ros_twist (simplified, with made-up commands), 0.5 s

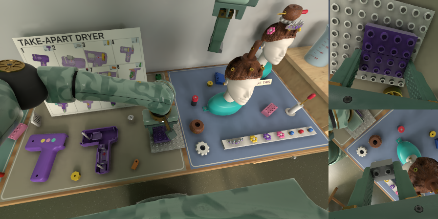R 441 -170 352, 0 0 -100, 91 -41 0, 31. L 399 -33 25, 0 1 -100, -2 100 1, 63. Base. Head -9 57. Camera 157 -11 545, 53 -8 -84, -15 -99 0

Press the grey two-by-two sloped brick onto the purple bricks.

right_twist: {linear: {x: -0.009, y: -0.020, z: -0.001}, angular: {x: 0.00, y: 0.00, z: 0.00}}
right_gripper: {position: 0.000}
left_twist: {linear: {x: 0.000, y: 0.000, z: 0.026}, angular: {x: 0.00, y: 0.00, z: 0.00}}
left_gripper: {position: 0.078}
cmd_vel: {linear: {x: 0.000, y: 0.000}, angular: {z: 0.000}}
head: {pan: 0.00, tilt: 0.00}
